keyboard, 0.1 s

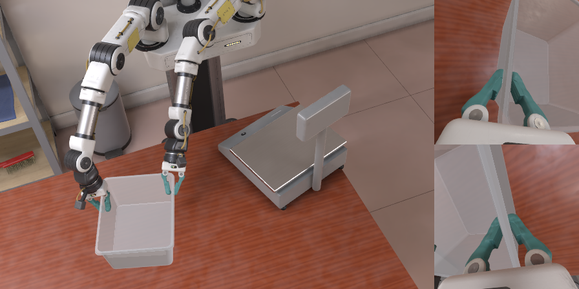R -457 1454 1007, 22 95 -21, -98 21 -6, 2. L -250 1451 1057, -14 65 -75, -98 -18 3, 2. Camera 1570, -6 76 65, 100 7 0

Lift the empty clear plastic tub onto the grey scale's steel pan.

R> d6 r20 w4 e1 x2 L> d5 r19 w2 e1 x2
